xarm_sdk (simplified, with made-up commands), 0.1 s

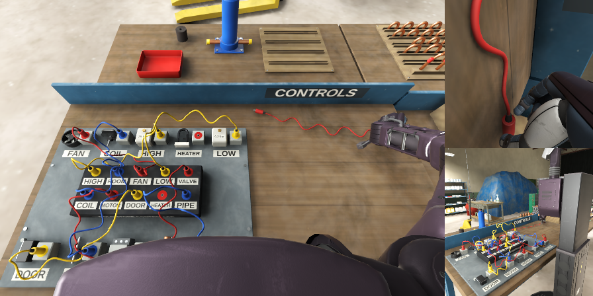R 491 -600 16, -12 -79 -60, 99 -15 0, 16, tips 13 19 104, 13 59 105, 5 36 62, -9 33 56, -18 33 50. Base. Head 0 62. Camera 115 -4 612, 47 0 -88, 0 -100 0
arm.set_servo_cartesian([491.4, -600.3, 16.5, 179.8, 53.2, 81.0])
arm.set_gripper_position(169)
arm.move_thumb(12.6, 19.3, 104.4)
arm.move_index(12.8, 59.4, 105.5)
arm.move_middle(5.2, 36.4, 62.2)
arm.move_ring(-8.6, 33.4, 55.7)
arm.move_little(-17.9, 33.0, 50.0)
base.move(0.0, 0.0, 0.0)
head.move(0.0, 62.1)

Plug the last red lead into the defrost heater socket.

arm.set_servo_cartesian([491.2, -602.0, 11.6, 179.7, 53.2, 80.9])
arm.move_thumb(12.7, 18.7, 104.4)
arm.move_index(12.9, 59.5, 105.4)
arm.move_middle(5.2, 36.5, 62.4)
arm.move_ring(-8.7, 33.3, 55.7)
arm.move_little(-17.3, 33.0, 49.5)
base.move(-0.1, 0.1, 0.0)
head.move(0.1, 62.0)
